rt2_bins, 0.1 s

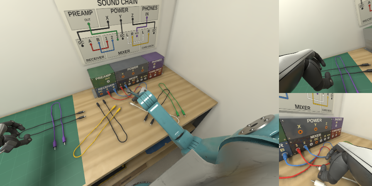R 548 -252 30, 55 29 -79, 47 -88 0, 11, tips 18 29 106, 18 65 107, 6 44 74. L 525 242 119, 38 -28 -88, -90 -32 -29, 12, tips 17 -28 107, 17 -66 108, 6 -44 74. Base. Head -31 45. Camera 151 -42 512, 61 -36 -71, -52 -86 0

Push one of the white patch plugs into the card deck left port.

0 128 128 124 128 128 128 225 128 128 128 128 128 128 128 128 128 128 128 128 128 128 128 224 128 128 128 128 128 128 128 128 128 128 128 128 128 128
